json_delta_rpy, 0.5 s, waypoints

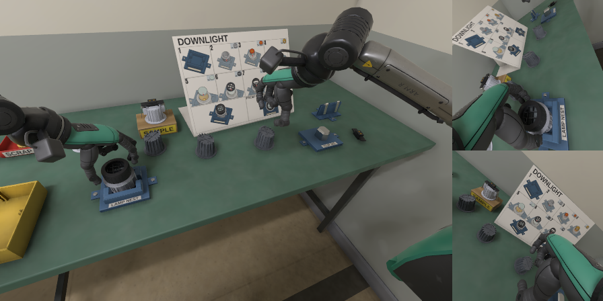R 480 -281 1021, 3 -1 -100, 100 1 3, 37, tips 15 11 112, 15 82 112, 6 44 74, -10 40 66, -21 39 59. L 517 79 923, 0 0 -100, -53 85 0, 71, tips 15 -4 124, 24 -90 125, 6 -90 125, -10 -40 66, -22 -40 59. Base. Camera 144 -32 1284, 67 -29 -69, -36 -93 5

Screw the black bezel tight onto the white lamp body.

{"right": {"position": {"x": 0.1, "y": -0.1, "z": -0.2}, "grip": 0.39, "thumb": {"thumb_x": 0.1, "thumb_y": 0.3, "thumb_z": -0.3}, "index": {"index_x": 0.1, "index_y": 0.2, "index_z": 0.7}, "middle": {"middle_x": 0.0, "middle_y": 0.0, "middle_z": 0.1}, "ring": {"ring_x": 0.0, "ring_y": 0.0, "ring_z": -0.4}, "little": {"little_x": 0.2, "little_y": 0.0, "little_z": -0.3}}, "left": {"position": {"x": -0.3, "y": -0.7, "z": -0.9}, "rotation": {"roll": -0.3, "pitch": 0.4, "yaw": 46.6}, "thumb": {"thumb_x": -0.1, "thumb_y": -0.1, "thumb_z": 0.0}, "index": {"index_x": -0.1, "index_y": -0.1, "index_z": 0.1}, "middle": {"middle_x": 0.0, "middle_y": -0.1, "middle_z": 0.0}, "ring": {"ring_x": 0.0, "ring_y": 0.0, "ring_z": -0.2}, "little": {"little_x": 0.5, "little_y": 0.1, "little_z": -0.6}}, "base": {"forward": 0.0, "left": 0.1, "turn_left": 0.0}}
